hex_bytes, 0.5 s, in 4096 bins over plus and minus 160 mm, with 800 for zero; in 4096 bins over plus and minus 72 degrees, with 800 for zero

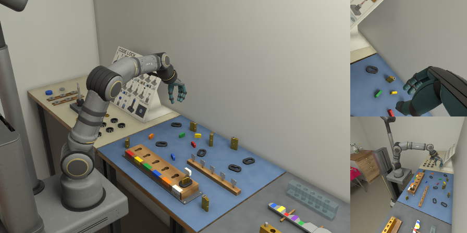R 7 616 1317, -2 100 -4, 73 4 68, 25, tips 13 21 105, 18 58 105, 3 58 105. Base. Camera 823, 0 47 88, 100 -1 0

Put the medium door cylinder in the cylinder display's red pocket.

1205A5BB98CD84E7BDB1B800800800800800800800800800800800800
